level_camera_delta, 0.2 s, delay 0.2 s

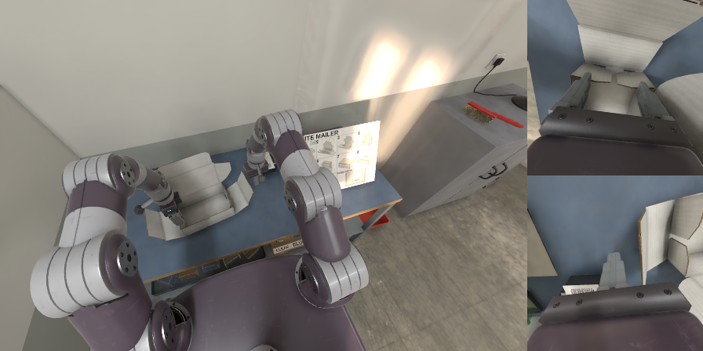R -35 744 525, -4 100 -2, -90 -4 -44, 0. L -354 750 371, 0 100 0, -44 0 90, 81. Base. Head -18 53. Camera 835, 0 80 60, 100 0 0

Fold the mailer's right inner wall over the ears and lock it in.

R477502494495499510500 L501511498499500499501 B500500500
